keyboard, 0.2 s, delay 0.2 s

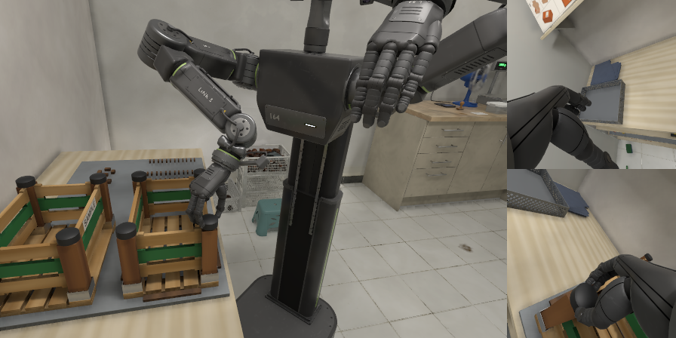R -72 371 532, 1 100 -4, -71 -2 -70, 33, tips 13 18 104, 19 64 105, 5 63 105, -8 36 47, -19 35 43. L 148 71 345, 0 100 0, 59 0 81, 81, tips 13 10 103, 18 -89 104, 3 -90 105, -11 -90 102, -24 -88 86. Base. Camera 570, 3 42 91, 100 -7 0

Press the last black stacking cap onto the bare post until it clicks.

R> f8 x16 ring 0 1 0
